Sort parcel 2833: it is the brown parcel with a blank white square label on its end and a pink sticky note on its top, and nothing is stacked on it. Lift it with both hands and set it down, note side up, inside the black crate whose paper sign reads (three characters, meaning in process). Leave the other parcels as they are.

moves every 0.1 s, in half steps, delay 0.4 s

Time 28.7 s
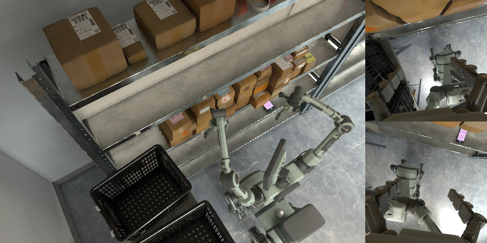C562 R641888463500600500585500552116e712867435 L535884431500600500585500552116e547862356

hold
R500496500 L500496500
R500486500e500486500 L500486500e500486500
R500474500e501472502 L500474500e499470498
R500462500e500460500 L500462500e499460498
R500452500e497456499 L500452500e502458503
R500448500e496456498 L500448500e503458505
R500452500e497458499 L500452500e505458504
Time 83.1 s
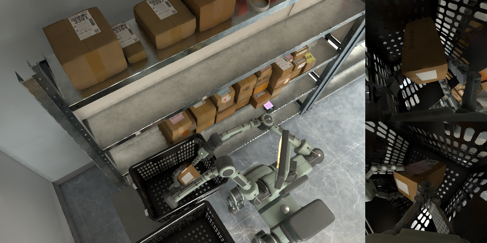C562 R504908395452584476560551562000e606878447 L489917372525569567439457567101e540833364

L500506502
L500504502
L500504500
L502504500
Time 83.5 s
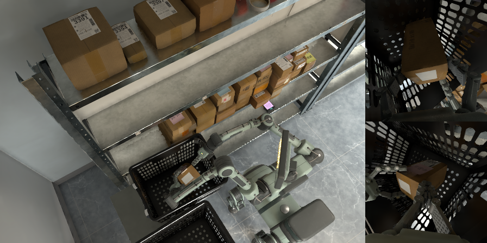C562 R504908395452584476559551562000e606878446 L489919372525569567439457567100e539833364

L500506500
L500508500
L498510500
L498500500
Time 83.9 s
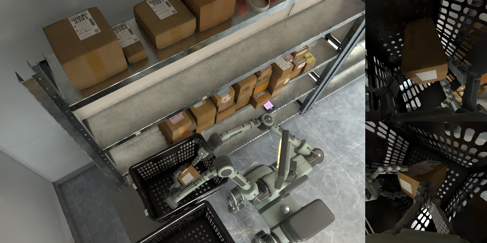C562 R504908395452584476559552562000e606878447 L489920372526569568439457567101e538834364

L498500500
hold
hold
hold
hold
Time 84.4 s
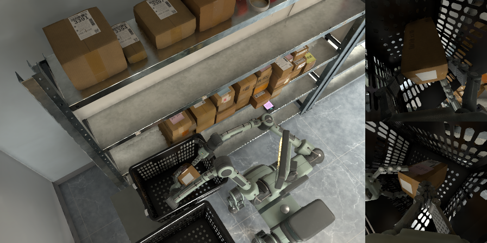C562 R504907395451584476559552562000e606878447 L489920372526569568439457567101e538834364

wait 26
R502498501
R512482507503500497500
R527460516505500497500
R541440525503500497500
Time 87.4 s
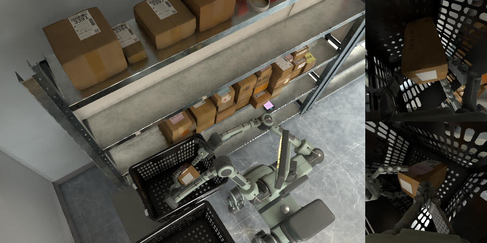C562 R504908395452584476559552562000e606878447 L489920372525569568439457567101e538834364

R551428531501500498500
R558428535501500498500 L496500501496494501500
R565432538501500498500e545462532 L490498502489486498500
R570442543501500496500e550466535 L486496501485480496500
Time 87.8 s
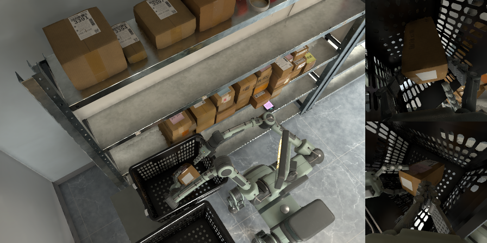C562 R509899398453586478560549563000e610874449 L489920372526569567439457567100e538834364

R575452546502498493500 L484496502484474494500
R580460548502498491500 L482496502486470495500
R585464551502500491500 L484496502488470495500
R585470551502500491500 L484498500490470492500
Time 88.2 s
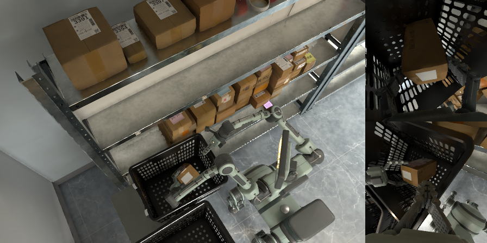C562 R523884406454586479561547563000e620866456 L487920373521574564433463564100e540834369

R585476551504500491500e560490537 L483500498492470492500
R587480551504500491500e562492534 L483500498494470493500
R588480550502498491500e562498534 L483498498496468493500e507502513
R587482553502498493500e561500532 L483498498496466493500e507502513
